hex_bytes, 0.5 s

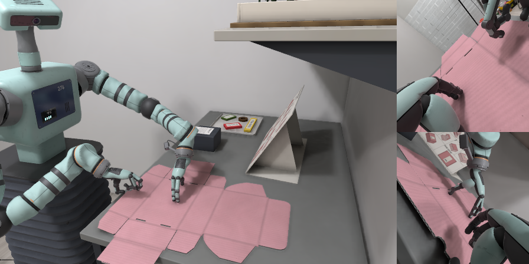R -247 558 811, 27 96 -3, 96 -27 -10, 28, tips 13 12 90, 13 68 91, 5 37 63. L -86 565 825, 1 100 -3, 19 3 98, 81, tips 13 8 102, 18 -89 104, 3 -91 105. Base. Camera 578, -1 39 92, 100 3 0

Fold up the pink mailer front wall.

804807802800800800A6A80B7D68158008008008008008007F980080480080080021F8008008008008008007FF80C7FC800800800
